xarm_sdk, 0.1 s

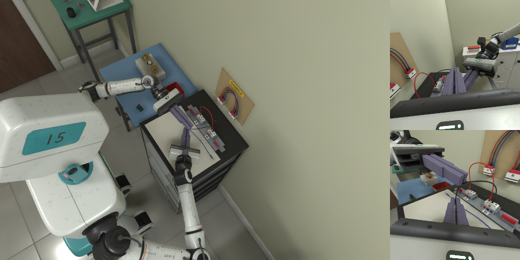R 512 37 50, 58 74 -34, 75 -65 -15, 4. L 511 20 134, 18 -96 -22, -98 -18 0, 3. Base. Camera 191 -350 1128, 30 31 -90, 83 -56 8
right.set_servo_cartesian([512.3, 36.8, 50.3, -156.2, -68.2, 26.9])
right.set_gripper_position(27)
left.set_servo_cartesian([511.4, 20.1, 134.1, -179.3, -77.3, -80.2])
left.set_gripper_position(19)
base.move(0.0, 0.0, 0.0)

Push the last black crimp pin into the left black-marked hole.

right.set_gripper_position(0)
left.set_gripper_position(92)
base.move(-0.1, 0.0, 0.0)
